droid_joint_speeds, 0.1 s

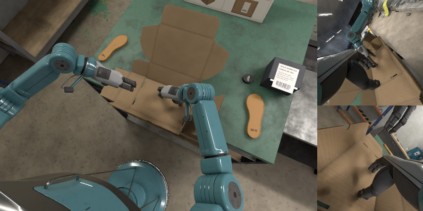R joints 56 13 -54 61 74 -64 -60, 545 -35 18, 10 1 -99, 5 100 2, 72, tips 15 2 125, 22 89 125, 4 89 125. L joints 44 40 -39 107 75 -67 -39, 478 132 128, 21 -10 -97, -20 97 -14, 49, tips 15 -15 124, 21 -79 125, 4 -79 125. Torso joints 360. Base. Camera 309 -160 707, 26 22 -94, 45 -89 -8

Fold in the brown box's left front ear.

[0.00, 0.00, 0.00, 0.02, -0.01, 0.00, 0.02, 0.27, 0.004, 0.011, -0.003, 0.000, 0.000, 0.000, 0.000, 0.000, 0.000, 0.00, 0.01, 0.01, 0.01, 0.01, 0.00, 0.00, 0.48, 0.000, 0.000, 0.000, 0.000, 0.000, 0.000, 0.000, 0.000, 0.000, -0.001, 0.000, 0.000, 0.00]
